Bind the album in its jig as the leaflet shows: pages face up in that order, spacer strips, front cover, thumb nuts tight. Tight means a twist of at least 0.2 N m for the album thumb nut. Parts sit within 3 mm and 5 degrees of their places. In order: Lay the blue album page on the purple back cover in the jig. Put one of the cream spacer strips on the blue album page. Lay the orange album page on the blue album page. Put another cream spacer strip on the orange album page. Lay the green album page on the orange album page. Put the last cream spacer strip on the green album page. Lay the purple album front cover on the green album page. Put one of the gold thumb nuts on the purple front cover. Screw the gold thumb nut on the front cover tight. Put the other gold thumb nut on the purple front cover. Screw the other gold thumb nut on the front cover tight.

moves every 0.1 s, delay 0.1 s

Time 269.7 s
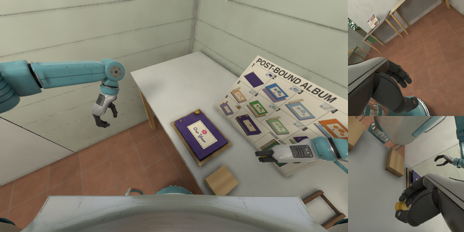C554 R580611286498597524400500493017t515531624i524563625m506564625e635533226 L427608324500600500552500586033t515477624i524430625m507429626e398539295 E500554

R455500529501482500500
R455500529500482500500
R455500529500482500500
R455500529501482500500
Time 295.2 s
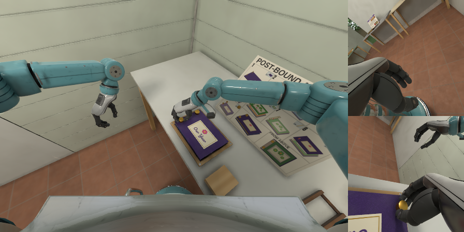C554 R509619331501600500402501521016t516532624i524564625m506563625e594552297 L427608324500600500552500586033t515477624i524430625m507429626e398539295 E500554

R500499500500539500500t500517495
R500499501500544500500
R500499501501549500500
R500499502501552501500
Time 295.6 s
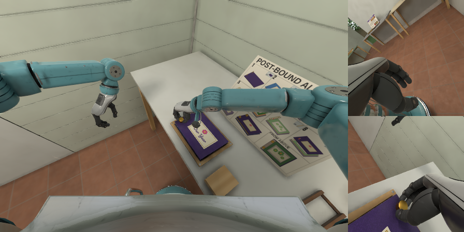C554 R508619331501600499429501571017t515532624i524564625m506563625e595556295 L427608323500600500552500586033t515477624i524430625m507429626e398539295 E500554

R500499502501552501500
R500499502501552500500e460520507
R500499502501546499500
R501499502501527499500
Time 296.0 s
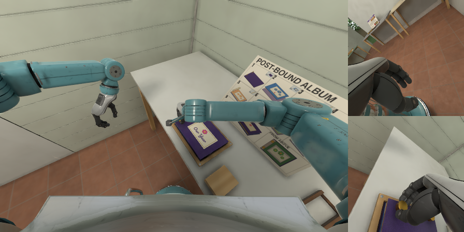C554 R508619331499600500497500600017t515531624i524563625m506562625e583567297 L427608324500600500552500586033t515477624i524430625m507429626e398539295 E500554

hold
hold
hold
R500499501500497499500t501512497i499496499m500495498
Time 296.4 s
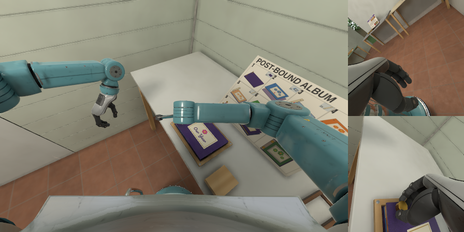C554 R508619331500600501520499598017t515531624i524563625m506562625e576569298 L427608324500600500552500586033t515477624i524430625m507429626e398539295 E500554

R499500500500491499500t500503500i500499500m500499500
R499500500500475500500t500499500i500501500m500501500
R500500500499458500500t500499500i500501500m500501500e536482497
R500500500499449500500t500499500i500502500m500502500
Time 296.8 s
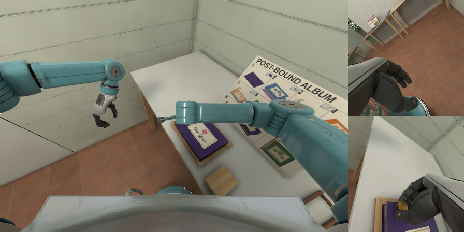C554 R508619331501600501504499600019t515529625i524563625m506563626e580568297 L427608324500600500552500586033t515477624i524430625m507429626e398539295 E500554

R500500499499447500500t500498500i500503500m500502500
R500500499499447500500t500496499i500505500m500505499e526473496
R500501499499448500500i500503500e515465503
R500500500499455501500
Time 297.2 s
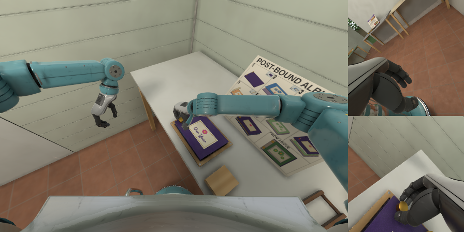C554 R508619330502600500435501576025t515527625i524567625m506566625e593558295 L427608323500600500552500586033t515477624i524430625m507429626e398539295 E500554

R501499502499462501500t500499500m500501500
R501499502500465501500
R500499501500466501500t500501500
R499499500500465501500i500501500e488519501
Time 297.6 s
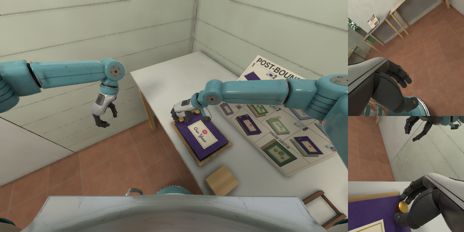C554 R508619331501600501402501520030t515524624i524568625m506569625e593549298 L427608323500600500552500586033t515477624i524430625m507429626e398539295 E500554

R500500500500462500500
R500501500499456500500
R500501500500451500500
R499500500500448500500
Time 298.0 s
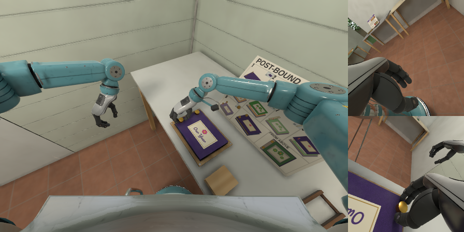C554 R508619331501600500404501471029t515525624i524569625m506569625e585556300 L427608324500600500552500586033t515477624i524430625m507429626e398539295 E500554

R499500500500454499500
R499499500500473499500
hold
hold
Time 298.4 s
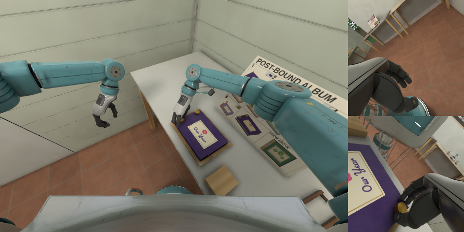C554 R508619330500600499438499422029t515525624i524569625m506569625e569557304 L427609324500600500552500586033t515477624i524430625m507429626e399539295 E500554

hold
R501500501501501500500t500503500i500497500m500497500
R502500502500504500500t500504500i500496500m500496500
R502500502500511500500t500504500m500496500
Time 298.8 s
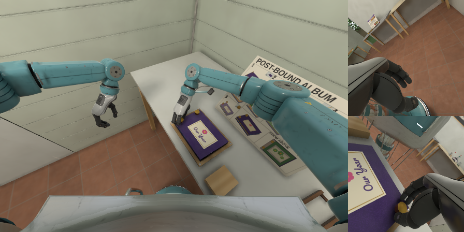C554 R508619331500600500438500422027t515526624i524568625m506568625e569557304 L427609324500600500552500586033t515477624i524430625m507429626e398539295 E500554

R501501501500518500500t500504500i500496500m500496500
R501501500501532500500t500504500i500496500m500496500e534500494
R501500500501544500500t500499500i500498500m500501500
R501500500500549500500t501505498m500498499
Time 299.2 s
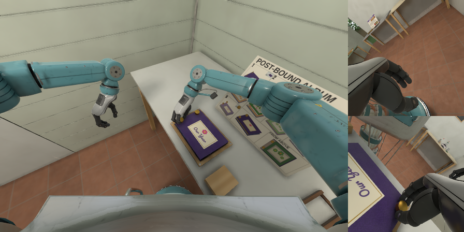C554 R508619331501600501414501449020t515530624i524564625m506564625e582557301 L427608324500600500552500586033t515477624i524430625m507429626e398539295 E500554

R500500501500549501500t502512496i499496498m500494497e536489489
R500500501501545501500t502517495i498492498m499491497
R500499501500541501500i498492497
R500499500500538501500e512498494
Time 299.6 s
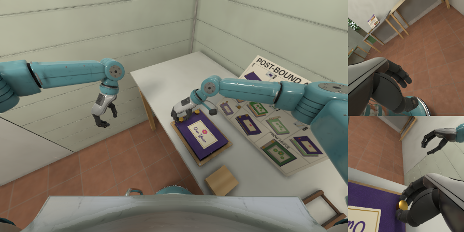C554 R509619331502600501400502507017t516532623i524564625m506564625e592553298 L427608323500600500552500586033t515477624i524430625m507429626e398539295 E500554

R500499500500537501500t500515495i499492497
R500499501500539501500i499492498
R500499502501544500500
R500499502501549500500
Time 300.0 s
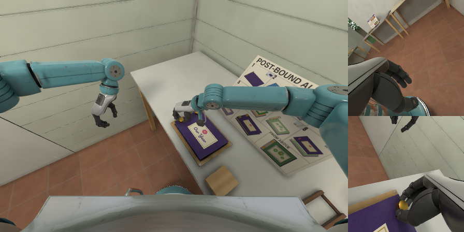C554 R509619331501600499424501564017t516532624i524564625m506564625e595557295 L427608323500600500552500586033t515477624i524430625m507429626e398539295 E500554

R500499502501552501500
R500499503501552501500e467522506
R500499503501552500500
R501498502501546499500
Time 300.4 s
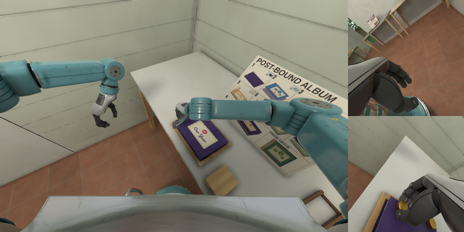C554 R508619331500600500487500599017t515531624i524563625m506563625e582568296 L427608323500600500552500586033t515477624i524430625m507429626e398539295 E500554

R501498502501527499500
hold
hold
hold
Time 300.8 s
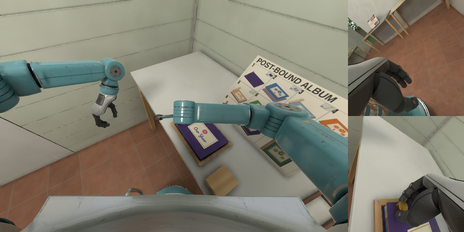C554 R508619331500600501521500598017t515531624i524562625m506563625e576571297 L427608323500600500552500586033t515477624i524430625m507429626e398539295 E500554

R500500501500497499500t500511497i499496499m500496499
R500500500500491499500t500503500i500499500m500499500
R500500500500474500500t500499500i500501500m500501500e523487499
R500500500499457500500t500499500i500501500
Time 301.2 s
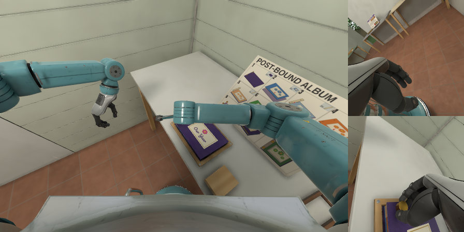C554 R508619331501600501511499599019t515530624i524563625m506563625e580569297 L427608323500600500552500586033t515477624i524430625m507429626e398539295 E500554

R501500499499449500500t500499500i500502500m500502500
R500500499499447500500t499498500i500503500m500503500e534475495
R500501499499448500500i500503500m500503500
R500501499499449500500
